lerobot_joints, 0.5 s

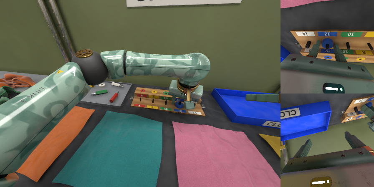R joints 136 73 -94 119 -116 59 -162, 645 -274 130, 74 34 -58, -37 93 8, 110. L joints 129 5 -96 79 115 -96 97, 660 -31 25, 34 -3 -94, 10 99 0, 46. Torso joints 77. Base. Head 20 36. Camera 286 30 317, 76 28 -58, 34 -94 0
{"right_j1.pos": 135.5, "right_j2.pos": 73.5, "right_j3.pos": -94.0, "right_j4.pos": 119.5, "right_j5.pos": -116.1, "right_j6.pos": 59.3, "right_j7.pos": -161.7, "right_grip.pos": 100, "left_j1.pos": 128.7, "left_j2.pos": 5.4, "left_j3.pos": -96.3, "left_j4.pos": 78.6, "left_j5.pos": 115.3, "left_j6.pos": -96.3, "left_j7.pos": 97.4, "left_grip.pos": 42, "t1.pos": 77.0, "forward.pos": 0.0, "left.pos": 0.0, "turn_left.pos": 0.0, "pan.pos": 20.1, "tilt.pos": 35.6}

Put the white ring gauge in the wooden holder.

{"right_j1.pos": 135.5, "right_j2.pos": 73.5, "right_j3.pos": -94.0, "right_j4.pos": 119.5, "right_j5.pos": -116.1, "right_j6.pos": 59.3, "right_j7.pos": -161.7, "right_grip.pos": 100, "left_j1.pos": 131.2, "left_j2.pos": 5.1, "left_j3.pos": -95.1, "left_j4.pos": 77.2, "left_j5.pos": 118.6, "left_j6.pos": -98.7, "left_j7.pos": 96.9, "left_grip.pos": 42, "t1.pos": 77.0, "forward.pos": 0.1, "left.pos": -0.1, "turn_left.pos": 0.0, "pan.pos": 20.1, "tilt.pos": 35.7}
